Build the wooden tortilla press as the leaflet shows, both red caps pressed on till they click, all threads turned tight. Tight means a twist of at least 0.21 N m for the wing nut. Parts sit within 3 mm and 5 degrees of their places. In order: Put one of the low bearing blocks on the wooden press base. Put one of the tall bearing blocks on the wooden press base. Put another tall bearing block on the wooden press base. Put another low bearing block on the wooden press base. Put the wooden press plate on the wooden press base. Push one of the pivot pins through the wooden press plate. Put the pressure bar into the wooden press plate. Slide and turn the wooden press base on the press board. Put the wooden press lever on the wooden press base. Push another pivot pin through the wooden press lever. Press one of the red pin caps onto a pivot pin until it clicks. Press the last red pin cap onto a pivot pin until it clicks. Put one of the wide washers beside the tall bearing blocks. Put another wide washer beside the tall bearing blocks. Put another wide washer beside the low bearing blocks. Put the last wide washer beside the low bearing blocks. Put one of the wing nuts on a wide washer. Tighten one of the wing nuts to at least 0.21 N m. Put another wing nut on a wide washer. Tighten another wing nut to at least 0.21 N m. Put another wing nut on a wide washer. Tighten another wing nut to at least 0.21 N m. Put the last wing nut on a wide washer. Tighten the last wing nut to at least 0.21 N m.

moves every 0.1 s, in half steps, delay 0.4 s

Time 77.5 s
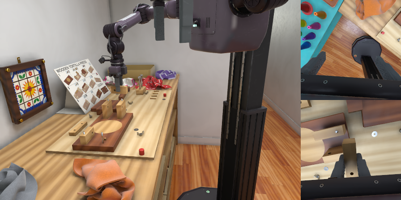C518 R455573510500600499531501595023e488480573 L510506367500600500464500593110e586426362

R492498389499564502500e460484394
R493504392499564502500e470494392
R495514396500562500500e477504392
R492526401500558500500e485520394
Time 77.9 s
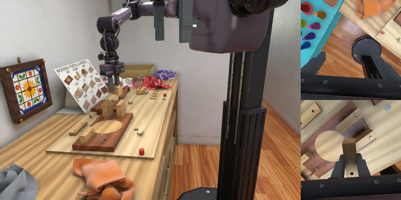C518 R453568490500600500564500577023e476475555 L510506367500600500464500593110e586426362

R494542406497554501500e494538402
R495556412499552502500e503548403
R496558424499546502500
R495550437499538502500
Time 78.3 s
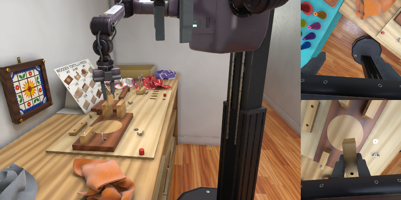C518 R451569465500600500592500538023e468472532 L510506366500600500464500593110e586426362

R497536457497526501500
R500522477497516501500
R500508493
hold
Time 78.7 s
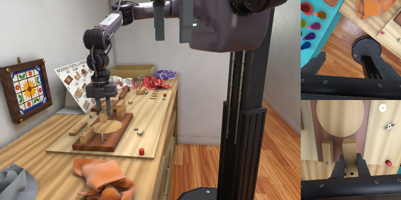C518 R450582444500600500600500497023e468481511 L510506366500600500464500593110e586426362

R501498503500500500500
hold
hold
hold
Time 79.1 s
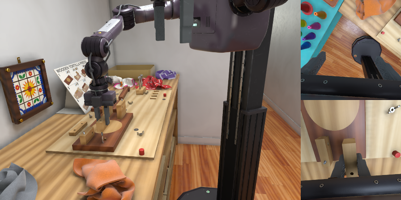C518 R449587438500600499599500486023e470487503 L511506366500600500464500593110e586426362

hold
R500498504
R499498506
hold
